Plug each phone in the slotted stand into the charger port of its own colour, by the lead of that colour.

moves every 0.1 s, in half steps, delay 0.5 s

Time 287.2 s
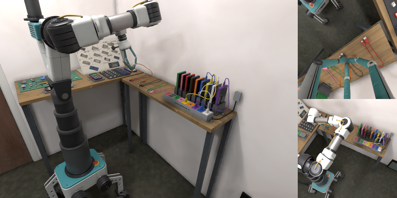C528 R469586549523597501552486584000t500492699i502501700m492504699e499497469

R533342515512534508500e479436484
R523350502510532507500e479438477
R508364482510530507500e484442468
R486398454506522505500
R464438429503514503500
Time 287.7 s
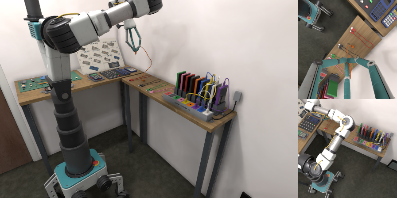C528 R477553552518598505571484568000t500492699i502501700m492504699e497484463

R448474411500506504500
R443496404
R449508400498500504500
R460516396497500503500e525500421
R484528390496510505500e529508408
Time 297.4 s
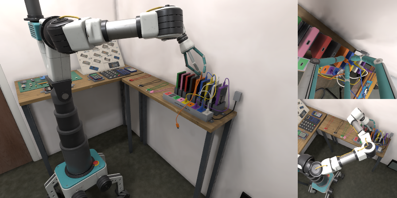C528 R574577481552581473553445436023t500483700i515509699m483510700e514507412

Rm501499500
R496492500t500497500i502502500m499501500
R480470504t500495500i504502500m498501500e498486499
R464446506t500496500e495472496
R449430501502490510500m498502500
R441430489502480521500
R442440473503466537500m499500500
R446454460504454548500
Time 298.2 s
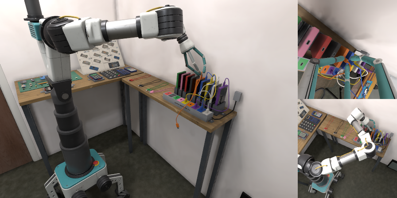C528 R574577481552581473553445436024t500481700i516509699m484509700e514507412

R448464454506448555500
R449474453507444556500
R445486451505440551500
R443498447502434543500
R436514442499428530500e477520426
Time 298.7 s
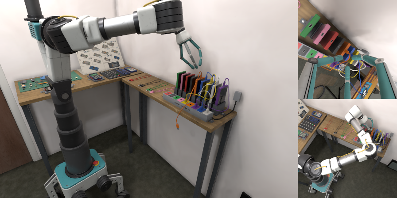C528 R563565480544588480568453443030t500479700i519510699m481511700e511501402

R433528439497424521500
R432540436498422514500
R435548435499420513500
R439552437499420513500
R441556440499420513500
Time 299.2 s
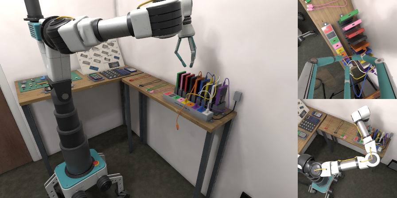C528 R550563470515599496596485478030t500479700i519510699m481510700e507504386

R444570444500422504500
R452590447502426495500
R462620452506432481500
R475642458511438470500
R481658465515444463500
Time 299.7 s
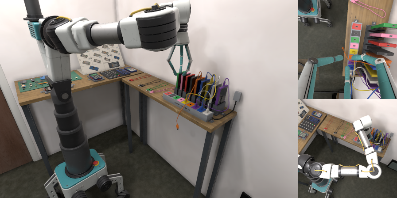C528 R537572458505600500594495534030t500479700i519510699m481510700e500511370

R485656469517446462500
R487636475516452465500e432526438
R489610480513462471500e446516455
R492568488508476482500e468512474
hold
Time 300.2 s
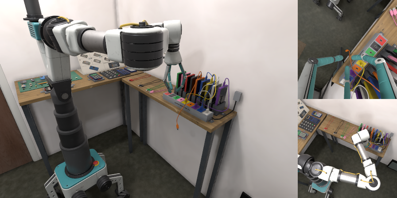C528 R530596448513599508565486575030t500479700i519510699m481510700e488521354

hold
R497502501
hold
hold
R498506504489480491500
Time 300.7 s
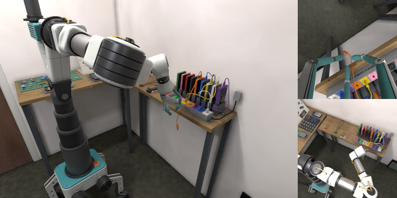C528 R530619444529593522537468587030t500479700i519510699m481510700e479524346

R501516507476460480500
R501524512467444472500
R503528512463438470500
R501528512461438469500
R501528512461438469500
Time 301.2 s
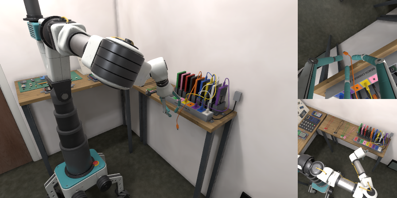C528 R530620444529593523536467587030t500479700i519510699m481510700e480524346

R501528512464438468500
R501530512464436468500
R500530509463436470500
R500530509461438469500
R502530510461438469500e513526519
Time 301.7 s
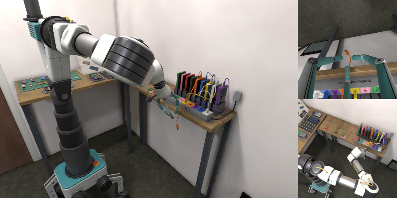C528 R531626445539591514493487599030t500479700i519510699m481510700e488525353

R503530508464438468500
R501530507464438468500
R501530507464438468500
R501530507463438470500
R502528505465440471500
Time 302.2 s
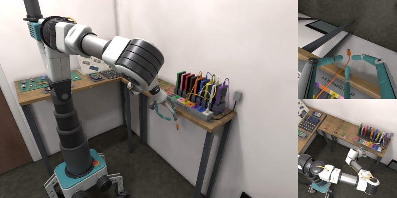C528 R533632447553584511451520585030t500479700i519510699m481510700e493529360

R501520503474458479500
hold
R499502502495492496500
R497498501
hold
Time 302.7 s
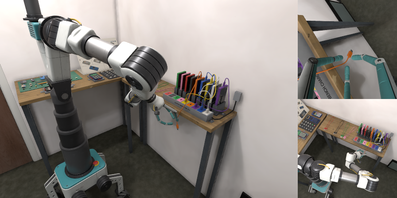C528 R535638449565574517428552547030t500479700i519510699m481510700e495534363

hold
R512508508497502501500
R525518513496502505500
R530526516
R527524512
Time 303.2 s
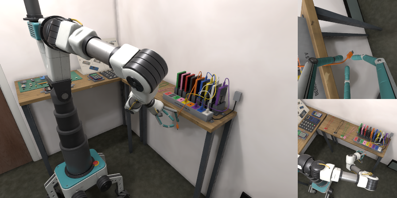C528 R536640450567571520427560532030t500479700i519510699m481510700e495535363

R516516507500502500500
hold
hold
hold
hold
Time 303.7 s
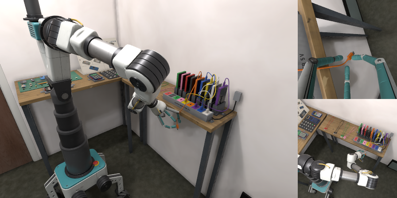C528 R540644452566573518426559531030t500479700i519510699m481510700e497536367

Rt500506500i496498500m505498500
hold
Rt500506500i496498500m505497500
Rt500506500i496498500m505497500
Rt500506500i496498500m505497500
Rt500506500i496498500m505497500
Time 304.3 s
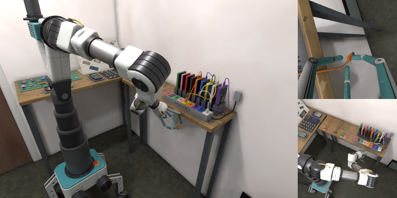C528 R541645452566573518426559532030t500479700i519510699m481510700e498537368

Rt500506500i496498500m505497500
Rt500506500i496498500m505497500
Rt500506500i501500500m505497500
Rt500507500i501500500m505497500
Rt500507499m506496499
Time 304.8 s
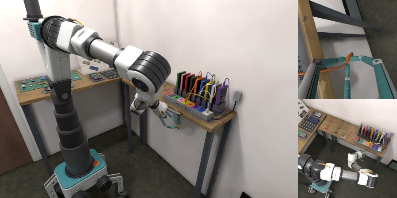C528 R541645452566573518426559532011t500490700i512507699m490506700e498537368

Rm507495499
Rt500511495i490494496m512491494
Rt500518492i482489492m520487489
Rt500512495i490494496m513491493
hold
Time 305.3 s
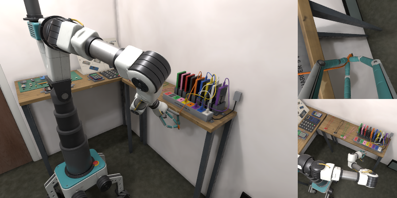C528 R541645452566573518426559532004t500496701i511507700m494505701e498537368

Rt500513495i490493497m513490494
Ri489492496m515489493
Rt500515494i488491495m516488492
Rt500516493i486491494m517487491
R496494498501500503500t500517493i485490494m519486491
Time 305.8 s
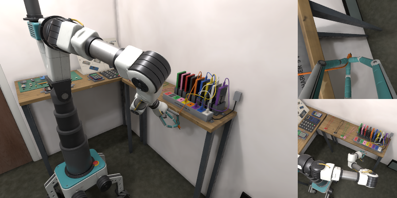C528 R541645452566573518426559532000t500497701i508506698m497505700e498537368

R487474485509502519500t500518492i484489493m520486490
R477450474518504537500t500519492i482488492m521485489
R472422465527508552500t500518492i483489492m520485489
R473406468532512556500
R483382484528522550500
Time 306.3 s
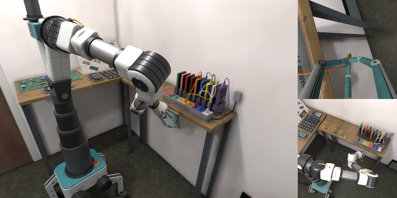C528 R541645452566573518426559532000t500497701i507506699m497505700e497537368

R495364498519534541500
R505354509510544535500
R514356517505548533500
R526370529498552523500t500520491i481487491m522484488
R536388543490554513500t500522490i478486490m524483486
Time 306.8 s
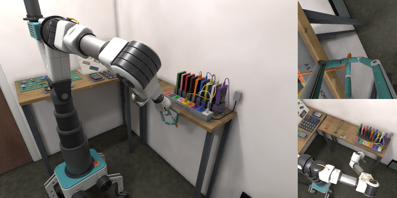C528 R536634447544586527415530543000t500497700i507506699m497505700e484525350

R543410550485550504500t500524489i476485488m527481485
R543430550484544501500
R530454536487530499500m526481485
R514474517
hold
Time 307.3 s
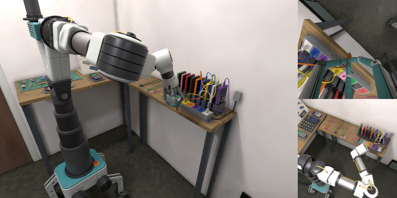C528 R539606449532592521429509570000t500497700i507506699m498505700e486522352

hold
hold
hold
hold
hold
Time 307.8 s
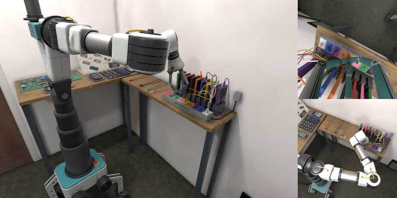C528 R546595456534594505448515584000t500497700i508506699m500505700e497522364

R496500500
hold
hold
R498498499
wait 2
R506500501506524501500
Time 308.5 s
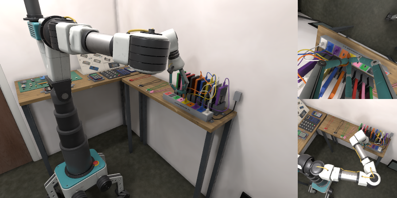C528 R546595456534594504448515584000t500497700i508506699m500505700e497522364

R516502499513546500500
R522504499520562500500
R525504498521568498500
R525504498521570498500
R525504498521570498500
R525506498521570498500e509496513
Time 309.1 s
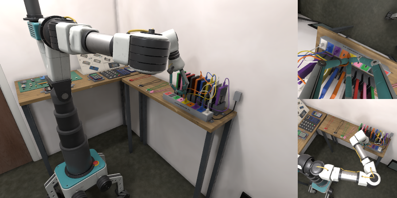C528 R547596455534594504457512589000t500497700i508506699m500505700e497522365

R525508498521566498500e508500512
R524516504516548499500e508502512
R521524507509528500500
R515520507
hold
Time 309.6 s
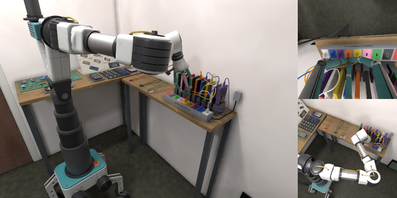C528 R553598455536593500505498600000t500498700i508506699m500506700e499523368

hold
hold
hold
hold
hold
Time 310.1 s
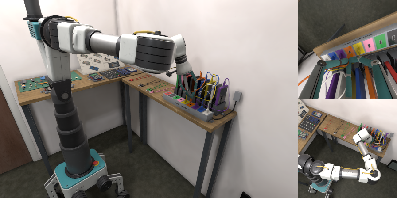C528 R558602455536593498527491596000t500498700i508506699m500506700e501524371

hold
R497496501
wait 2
R497502501499498502500
R500510500501496503500
R500514500
R500514500499498502500
R498510499
R497508501
R497506501
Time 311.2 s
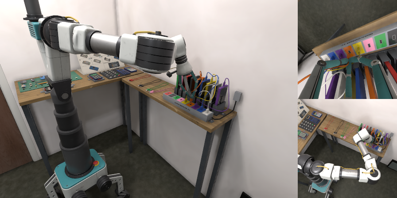C528 R558602456535594499526492596000t500498700i508506699m500506700e501524371

hold
hold
hold
hold
hold
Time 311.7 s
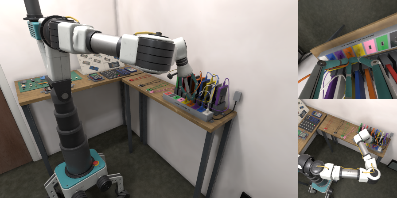C528 R558605456534594499525492596000t500498700i508506699m500506700e501525371

hold
hold
R496504498
R496508500
R496512500
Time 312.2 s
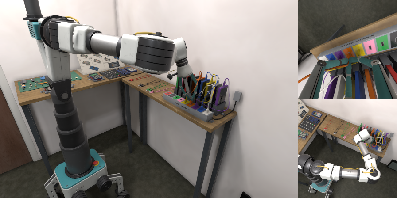C528 R558605456534594499525492596000t500498700i508506699m500506700e501525371

R496516500
R496518500
R496520498
R495522498
R495526498
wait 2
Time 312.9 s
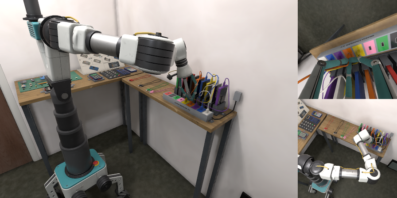C528 R558606456535594499525492596000t500498700i508506698m500506700e501525371

hold
hold
hold
hold
hold
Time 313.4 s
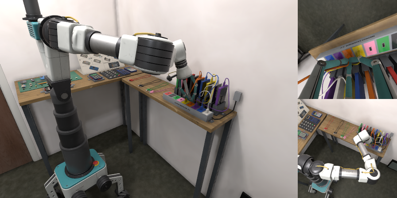C528 R558607456535594499525491596000t500498700i508506698m500506700e501525371

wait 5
R496510498
R498502499
R498496499
R498492499
R498490499
hold
hold
hold
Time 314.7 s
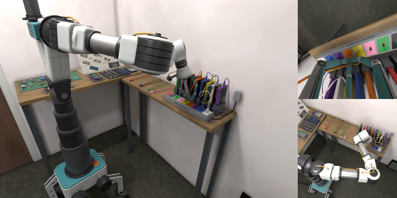C528 R558607456535594499525491596000t500498700i508506698m500506700e501525371

hold
Rt500522490i476486489m522482486
Rt500510494i486491494m510488492
Rt500494498i499499499m493498498
Rt500486500i506503501m485503500
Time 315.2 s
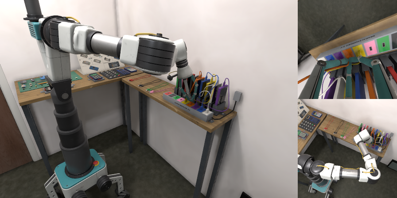C528 R558607456534594499525492596000t500498700i508505698m501506700e501525371

Rt500486500i507505501m485504500
hold
Rt500498500i502501501m497501500
hold
Rm501500500
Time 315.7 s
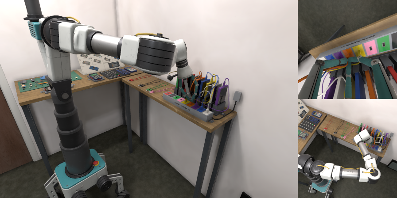C528 R558606456534594499525492596005t500491699i509505698m494505698e501525371

Rt500501500
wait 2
R487468500
R473440501
R458414501502502505500
R442410502501506512500
R418412502503516528500
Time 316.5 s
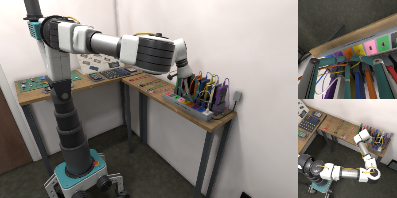C528 R558606456534594499525492596021t500483699i515508700m486508699e501525371

R394422507504524544500
R378436526505532553500e514472522
R375454553503534552500e527474547
R385476588498534539500e541482578
R398498618493532525500e551490609
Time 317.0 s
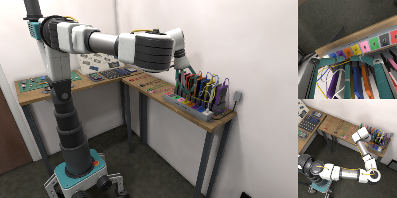C528 R549592456529596499529492595021t500483699i515508700m486509699e500522369

R409512637491530516500e553496630
R415518644490528508500e548496641
R418520645490528508500
R418522645490526507500
R418522645492526507500
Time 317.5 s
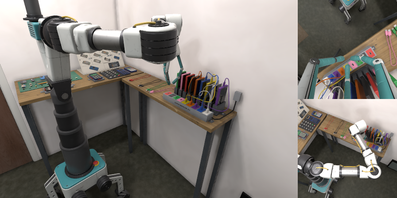C528 R524584468498600497551503586021t500483699i515508700m486509699e506517381

R419524643492528507500
R422526642492528507500e497512652
R428530639492526507500e487514650
R443542626491520509500e479520638
R459552609491514509500
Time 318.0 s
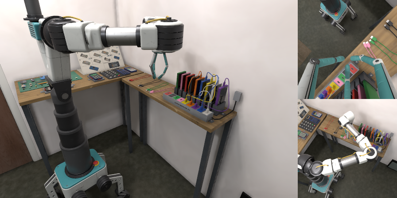C528 R507588498491599490566513574021t500483699i515508700m486509699e515517413

R477564593493508510500
R489570583493502510500
R495572573494500508500
R498564563495500506500
R497544540498500505500
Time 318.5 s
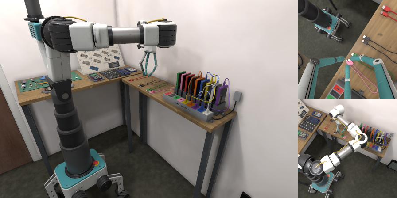C528 R493596525482597485576523560021t500483699i515508700m486509699e512521444

R497522521
hold
hold
R498498499501500498500
hold
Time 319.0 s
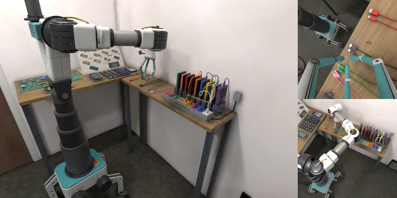C528 R492610540476595480575531558021t500483699i515508700m486509699e505529462

R495506502t500505500i495497499m503498500
R490520507
R486534511501498498500t500505500i495498500m503498500
R485542513t500501500i499500500m501499500
R489540510t500506498i493496497m507496497
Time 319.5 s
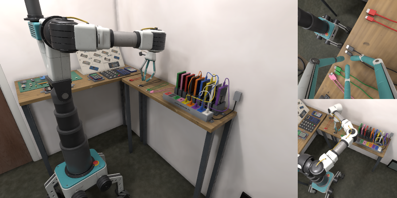C528 R492611540475595481575531558021t500483699i515508700m486509699e505530463

R493532506t500501500i500499500m501499500
R495524502t500504499i495497499m504498499e495508506
R496518500t500509496i488493495m512493495
R497510501t500498501i502501501m499501501
R496504500
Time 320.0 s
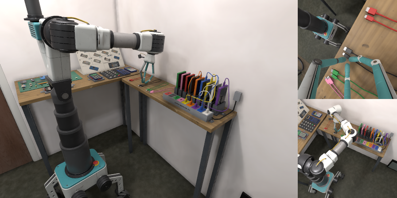C528 R490617542476595481575531559008t500490699i508505699m490506698e503533465

R492502494t500496502i505503502
R482500487
R474500479t500498501
R467500476t500497501
R467500476
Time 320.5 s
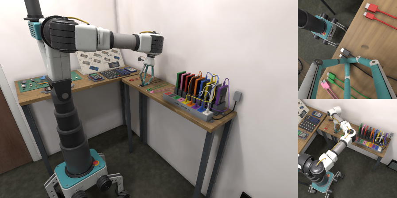C528 R490621543476595481575530559004t500492699i507504699m492504698e502535466

R467500476
R472500479
Rm500499500
Rm500499501
hold
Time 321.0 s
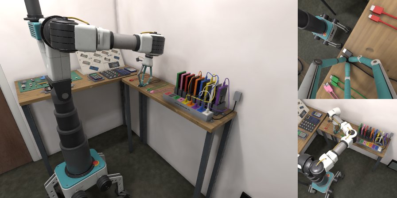C528 R486621539476595481575530559009t500489700i509506699m491506699e504535462

Rt500501500
Rm500499500
hold
R496500498500498500500
R496500500500490500500t500502499
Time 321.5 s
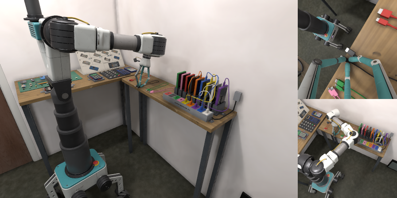C528 R483621537476595481575530559010t500488700i509506699m491506700e505535460

R494500499500486500500m499499500
R491500496
R488500492
R487500490
R489500491502498496500
R489500491508500488500
R487500490515500481500
